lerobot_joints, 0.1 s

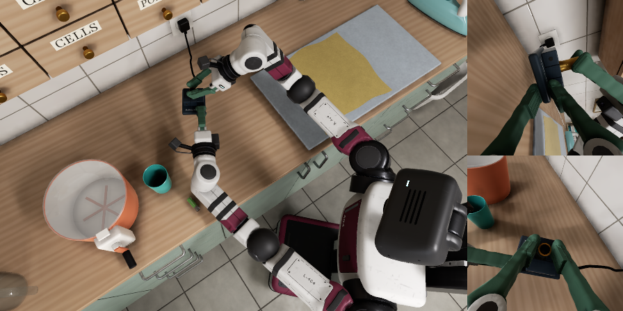R joints 64 57 73 -117 89 -4, 608 -313 197, 76 24 -61, 25 -96 -7, 17. L joints 80 -15 25 -100 41 16, 581 -273 137, 30 -95 -12, -2 -13 99, 11. Torso joints 613. Camera 391 148 960, 8 -35 -93, -98 -20 -1
{"right_j1.pos": 64.0, "right_j2.pos": 56.8, "right_j3.pos": 72.7, "right_j4.pos": -116.9, "right_j5.pos": 89.3, "right_j6.pos": -3.9, "right_grip.pos": 17, "left_j1.pos": 80.2, "left_j2.pos": -15.2, "left_j3.pos": 25.0, "left_j4.pos": -99.5, "left_j5.pos": 41.2, "left_j6.pos": 15.7, "left_grip.pos": 11, "t1.pos": 612.7}

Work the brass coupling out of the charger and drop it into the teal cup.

{"right_j1.pos": 64.6, "right_j2.pos": 57.1, "right_j3.pos": 73.2, "right_j4.pos": -116.8, "right_j5.pos": 89.4, "right_j6.pos": -3.4, "right_grip.pos": 1, "left_j1.pos": 78.9, "left_j2.pos": -14.8, "left_j3.pos": 27.3, "left_j4.pos": -101.4, "left_j5.pos": 42.4, "left_j6.pos": 17.7, "left_grip.pos": 0, "t1.pos": 612.8}
